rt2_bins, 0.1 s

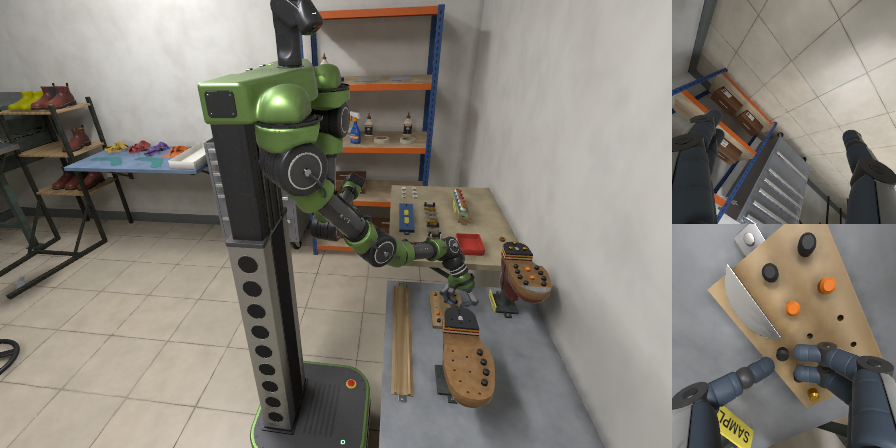R 555 114 789, 0 0 -100, -88 47 0, 18, tips 0 -18 130, 12 17 131, -12 17 131. L 83 565 884, -2 48 -88, -70 -63 -33, 126, tips 0 75 145, 12 -74 147, -12 -74 147. Base. Camera 306 -954 1703, -16 86 -48, 99 16 -3

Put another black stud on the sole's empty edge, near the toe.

0 129 127 126 128 128 128 220 128 128 128 128 128 128 128 128 128 128 128 128 128 128 128 0 128 128 128 128 128 128 128 128 128 128 128 128
